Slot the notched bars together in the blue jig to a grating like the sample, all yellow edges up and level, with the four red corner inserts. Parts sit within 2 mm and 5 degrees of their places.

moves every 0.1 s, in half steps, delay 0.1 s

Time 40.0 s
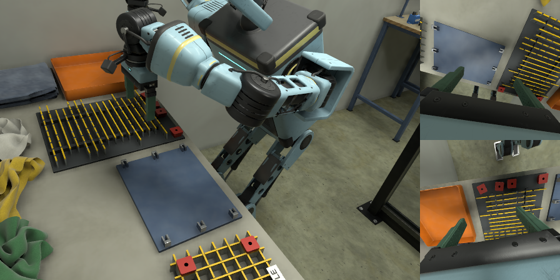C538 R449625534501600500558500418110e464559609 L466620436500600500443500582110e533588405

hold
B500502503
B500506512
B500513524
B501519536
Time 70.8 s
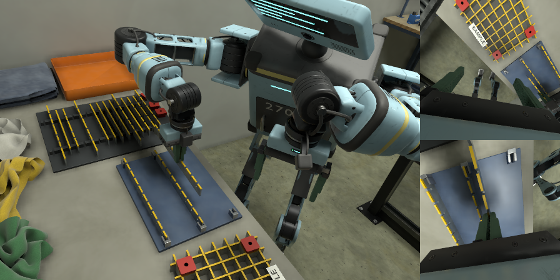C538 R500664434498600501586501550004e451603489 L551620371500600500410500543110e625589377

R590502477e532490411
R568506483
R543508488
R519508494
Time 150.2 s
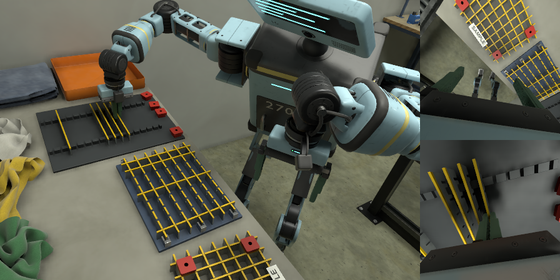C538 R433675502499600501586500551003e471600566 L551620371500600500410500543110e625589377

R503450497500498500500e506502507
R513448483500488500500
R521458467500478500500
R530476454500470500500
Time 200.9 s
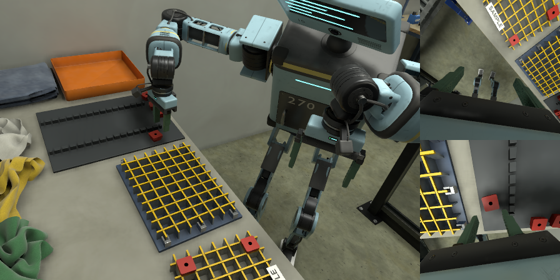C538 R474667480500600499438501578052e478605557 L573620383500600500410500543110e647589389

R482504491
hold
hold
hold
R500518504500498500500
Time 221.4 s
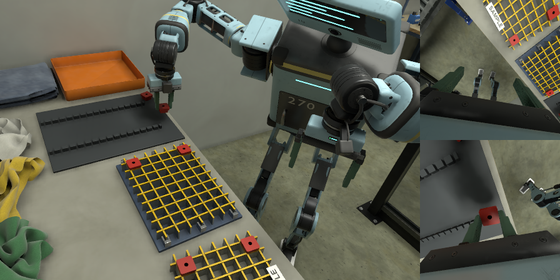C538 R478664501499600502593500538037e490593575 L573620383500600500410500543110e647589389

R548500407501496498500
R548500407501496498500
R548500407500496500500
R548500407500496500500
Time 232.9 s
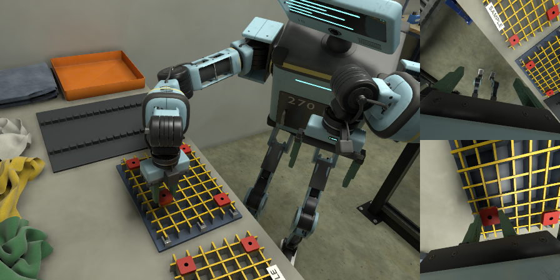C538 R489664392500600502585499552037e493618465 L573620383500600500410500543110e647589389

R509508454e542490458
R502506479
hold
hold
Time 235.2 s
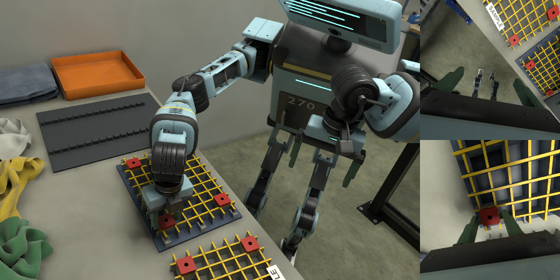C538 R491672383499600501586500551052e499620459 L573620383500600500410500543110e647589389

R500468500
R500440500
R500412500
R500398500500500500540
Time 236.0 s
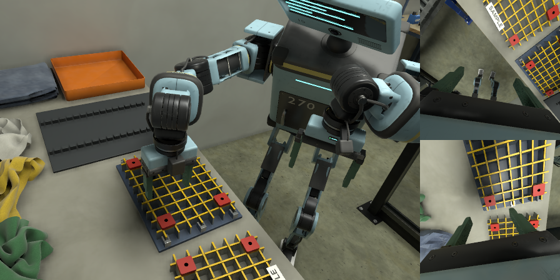C538 R491638383499600501586500551097e501603456 L573620383500600500410500543110e647589389

R500474500
hold
hold
R500500500
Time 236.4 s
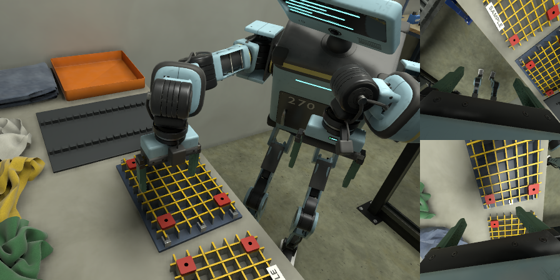C538 R491635383499600501586500551110e503601456 L573620383500600500410500543110e647589389

hold
hold
hold
hold
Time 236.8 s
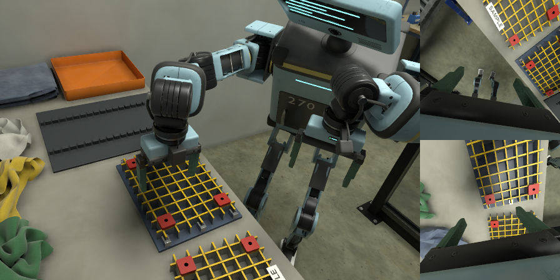C538 R491635383499600501586500551110e503601456 L573620383500600500410500543110e647589389

hold
hold
hold
hold
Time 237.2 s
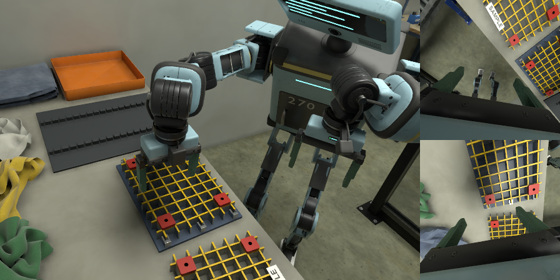C538 R491635383499600501586500551110e503601456 L573620383500600500410500543110e647589389

done
